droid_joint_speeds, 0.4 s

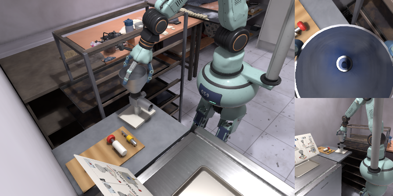R joints 14 7 119 -15 26 151, 467 -148 244, 36 -22 -90, -85 -48 -22, 123, tips 0 -71 147, 59 35 147, -60 35 147. Torso joints 311. Base. Camera 850 489 743, -44 -62 -65, -78 62 -6

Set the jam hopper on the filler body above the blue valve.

[0.10, 0.22, -0.54, 0.54, 0.88, -0.78, 0.03, 0.000, -0.012, 0.000, 0.015, 0.011, 0.000, -0.020, 0.013, -0.001, 0.000, 0.000, 0.000, 0.000]
